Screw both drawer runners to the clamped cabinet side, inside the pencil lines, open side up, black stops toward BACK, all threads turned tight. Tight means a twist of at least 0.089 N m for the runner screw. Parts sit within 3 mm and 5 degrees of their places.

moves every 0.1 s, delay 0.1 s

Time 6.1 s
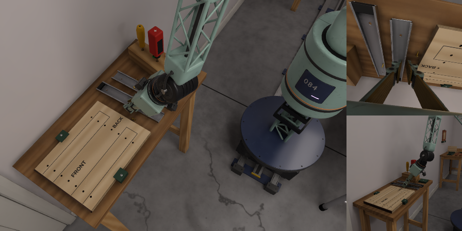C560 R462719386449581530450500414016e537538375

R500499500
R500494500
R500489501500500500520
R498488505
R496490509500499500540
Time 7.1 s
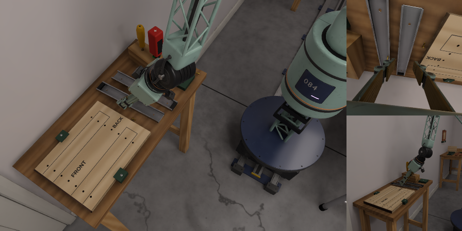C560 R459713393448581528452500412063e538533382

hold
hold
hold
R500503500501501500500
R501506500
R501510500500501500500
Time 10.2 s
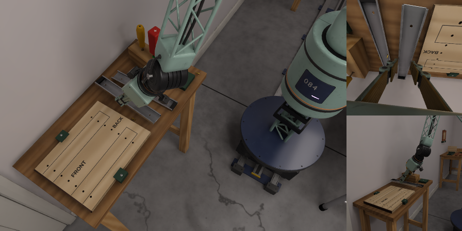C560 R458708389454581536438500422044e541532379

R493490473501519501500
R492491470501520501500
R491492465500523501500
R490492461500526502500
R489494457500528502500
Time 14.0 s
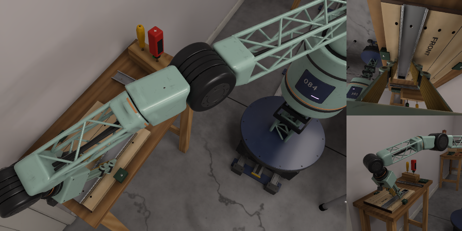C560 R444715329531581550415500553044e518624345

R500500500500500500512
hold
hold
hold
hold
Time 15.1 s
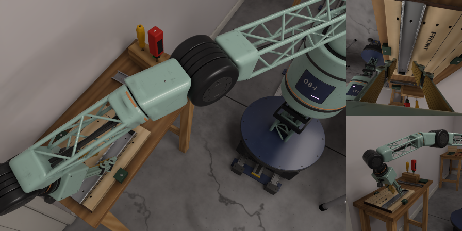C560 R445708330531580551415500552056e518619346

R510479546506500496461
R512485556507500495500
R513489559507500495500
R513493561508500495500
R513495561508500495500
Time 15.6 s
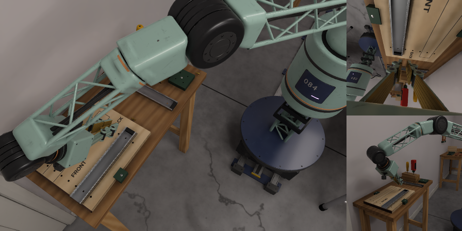C560 R450699356536572559415500552015e517597355

R513498560508500495500
R513500561508500495500
R513503560509500495500
R512506560509500494500
R512510556508500495500
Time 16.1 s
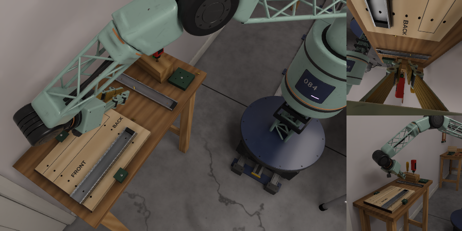C560 R456699387542560568415500553015e515586367

R511513550507499495500
R509516538506499496500
R505520525505499497500
R502519513
R500515505
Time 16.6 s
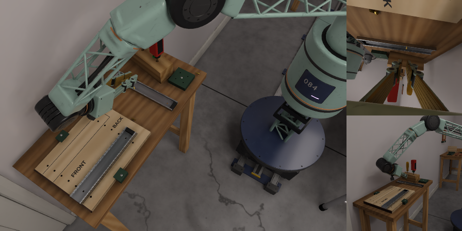C560 R461706407545550574415500552015e510590376

R500509500
hold
hold
hold
R500507500
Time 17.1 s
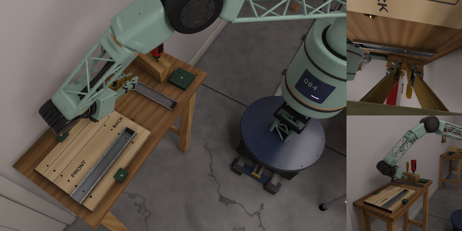C560 R461709407545550574414500552015e509593375

R500515500
R500520500
R500518500
R501513500
R500507500
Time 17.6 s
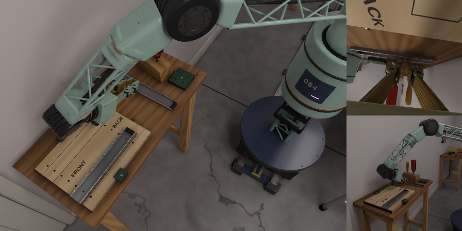C560 R461717407545550574415500552015e508599375

R500502500
R500502500
hold
hold
R500499500500500500485
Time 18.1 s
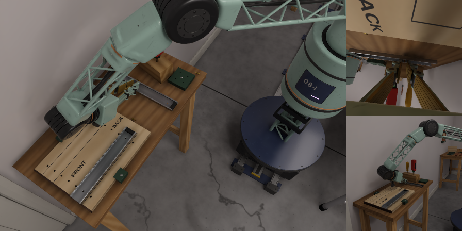C560 R461718407545550574414500552015e508600375

hold
R500500500
hold
hold
hold
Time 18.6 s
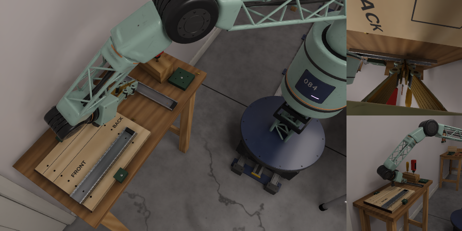C560 R461718407545550574414500552002e508600375

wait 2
R500498501
R501496502
R502492502
R502489502
R501485502
R500482500498501501500
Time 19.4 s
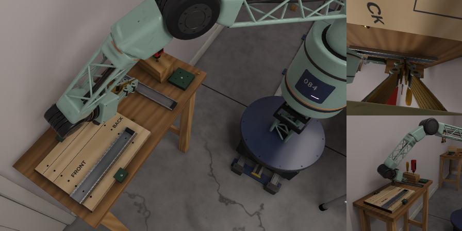C560 R461715408545550574414500552002e508597375

R497479489492501505500
R492477478484501510500
R489480467478500514500
R486487460474500516500
R484493455473500516500
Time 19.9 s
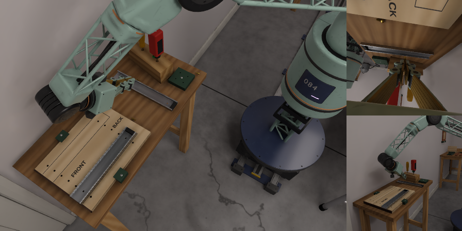C560 R459705401538566565414499552002e514577377

R483496455472501516500
R483500455472501516500
R484503455471501517500
R483507454471500517500
R484509456472500517500
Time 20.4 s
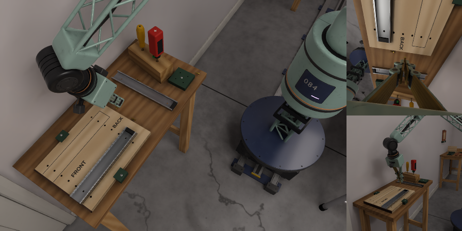C560 R451704378517594529414499552002e525551383

R485515462474500515500
R488519471476500514500
R492519483483501510500
R497515494490501505500
R499511499
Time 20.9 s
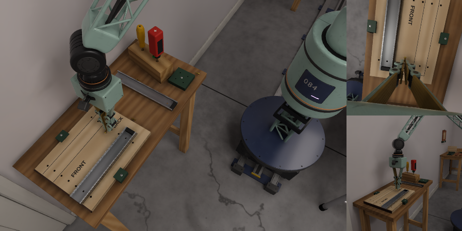C560 R445712361494599492414499552002e528542390

R500510501
R500506500
hold
hold
R500501499500500500511
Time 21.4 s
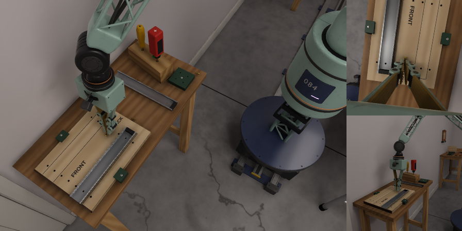C560 R445716361493599488415500552002e527544392

hold
hold
hold
hold
hold
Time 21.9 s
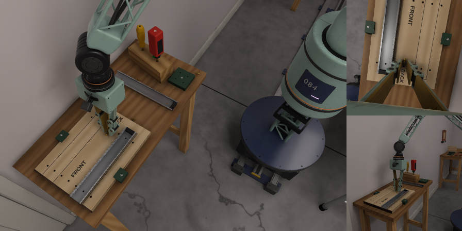C560 R445716360493599488415500552017e527544391

hold
R499492499502499500500
R497484495503497499500
R491482483507493496500
R486488475510491494500
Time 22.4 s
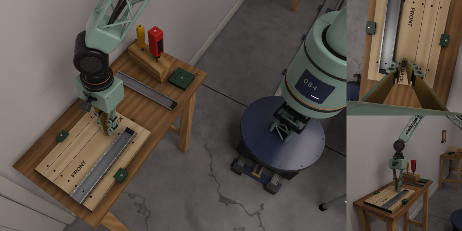C560 R444713360494599490414500550017e528543391

R489500479509493495500
R495507491505496498500
R499508499
hold
hold
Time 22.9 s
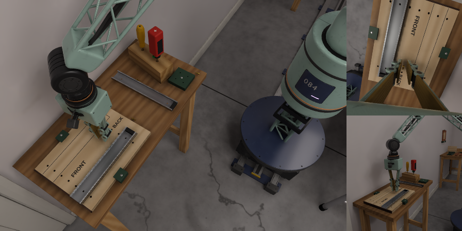C560 R440712352501600500409500542017e525551382

hold
R499503500500503500500
R499506501500505500500
R499509501500504500500
R500509501
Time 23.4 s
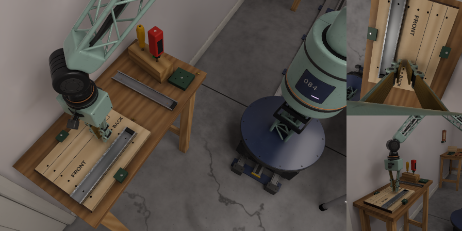C560 R440713352500600500411500545017e525552382

R500507500
R500505500
R500503500
hold
hold
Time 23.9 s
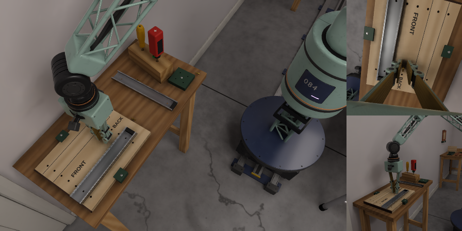C560 R440716352500600500411500546017e524554381

R500500500500500500491
hold
hold
hold
hold
hold
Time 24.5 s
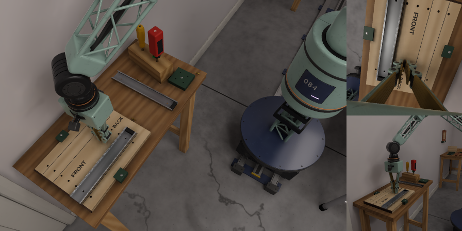C560 R440717353500600500411500546008e524554381

R500500500500500500497
hold
hold
R500491500
R500482498500502501500
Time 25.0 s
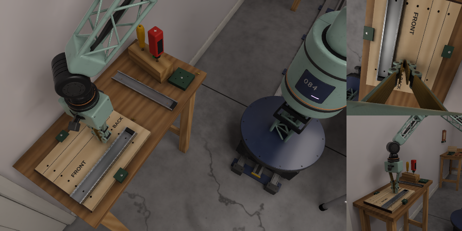C560 R440717353500600500411500546008e524554381

R498475490499512506500
R495475482497523512500
R494478478497527514500
R494482478497525513500
R494488477497522511500
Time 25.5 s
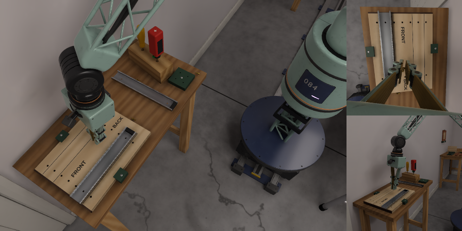C560 R438705346484599499430490571008e532543379

R494490479497521511500
R494492479498520511500
R495494480498518510500
R495494480498517509500
R494494482498516509500
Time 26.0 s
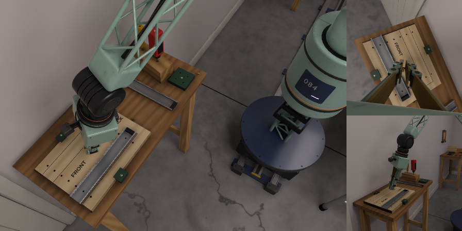C560 R436701335467594502461484591008e539539371

R494495481498517509500
R495495482498517509500
R495496481498517510500
R494497480498518510500
R494498478498520511500
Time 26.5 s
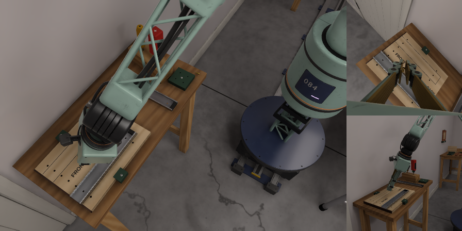C560 R433698325455589510492485599008e543540361

R494500477498521512500
R493501474498522513500
R493503473498524513500
R492510474497526514500
R493517476497526515500
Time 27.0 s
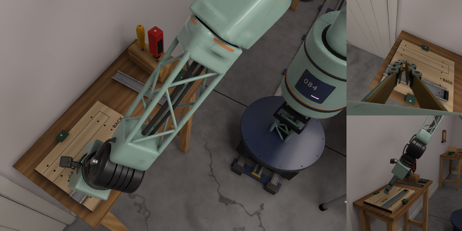C560 R430699312446580526534493594008e545550345

R496520484498518511500
R499518493500508506500
R500509501
hold
hold
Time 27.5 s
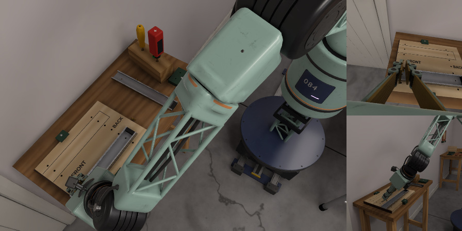C560 R428706307443574536554500584008e544565333

R500500500
hold
hold
R502505499505499506500
R504511497510499511500
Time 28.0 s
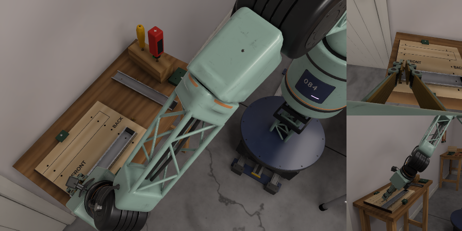C560 R428706307443574536553500585008e544565333

R506516493513499515500
R505513494513500516500
R504509495511500514500
R503507496508500510500
R501504498505500506500
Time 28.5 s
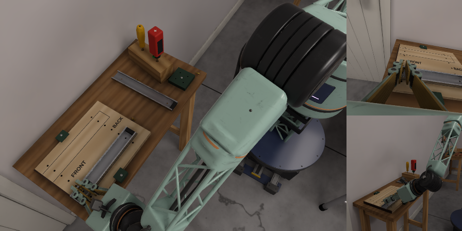C560 R431712305428552547553496585008e548579321

hold
hold
hold
R500501500
R500502500
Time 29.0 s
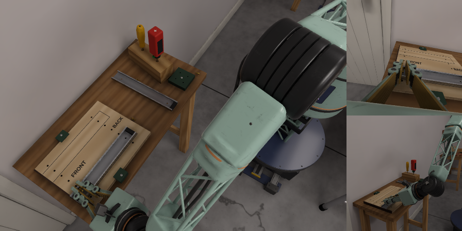C560 R431713304426548548553496585008e548584319

R500502501501500499500
hold
R499501501
R499501501
R499502501
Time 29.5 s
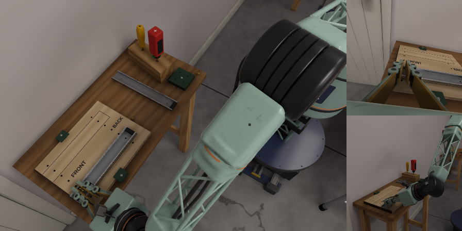C560 R431713305427548549553494585008e548584319

R499501500
R499502500
R499503500
hold
hold
hold
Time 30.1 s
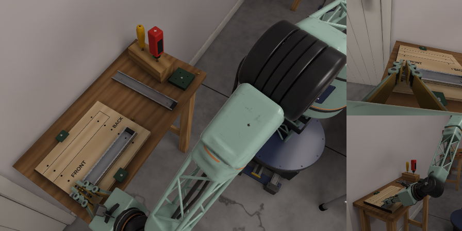C560 R430714305427548549553494585008e548585319

R500501500
R500500500
R501499500
R502499499
R503499498
R502500498
hold
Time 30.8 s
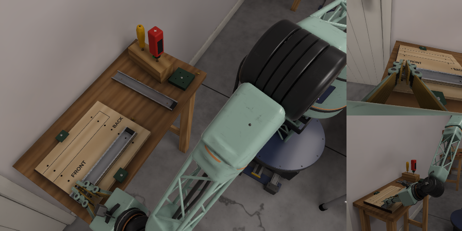C560 R431713304427548549553495585008e548584318

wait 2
R499501501
R499501502
R499501502
R499502501
hold
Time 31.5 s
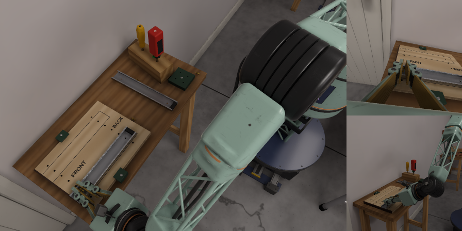C560 R431713305427548549553494585008e548584319

R500502500
R500502500
hold
hold
R499500500
R498499501
